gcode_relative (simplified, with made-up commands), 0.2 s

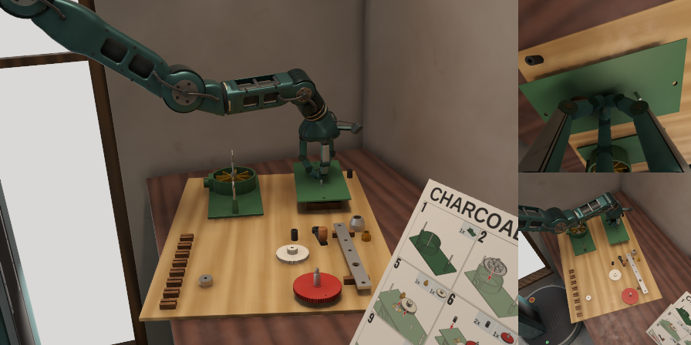R 668 68 64, 0 0 -100, -87 -50 0, 0, tips 0 -8 152, 7 4 152, -7 4 152. Base. Camera 241 -1107 562, 21 91 -37, 97 -25 -5

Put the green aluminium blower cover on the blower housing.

G91 G1 X-9.5 Y2.7 Z10.9 A0.0 B0.1 C0.5 S18.2
